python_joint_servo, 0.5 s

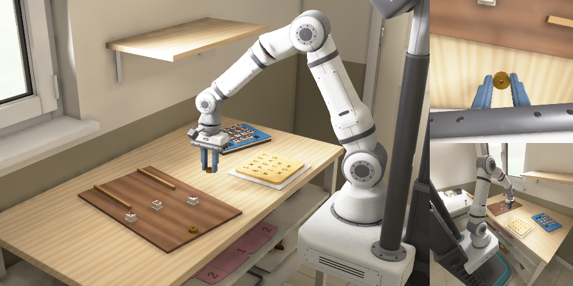R joints -13 21 113 1 45 -82, 518 108 77, 0 1 -100, 100 8 0, 26. Torso joints 405. Base. Camera -370 1370 834, 52 -76 -40, -82 -57 0
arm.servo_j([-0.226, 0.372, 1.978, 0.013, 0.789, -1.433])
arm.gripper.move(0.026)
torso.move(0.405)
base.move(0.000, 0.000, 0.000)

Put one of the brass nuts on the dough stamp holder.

arm.servo_j([0.017, 0.487, 1.762, 0.000, 0.888, -2.034])
arm.gripper.move(0.000)
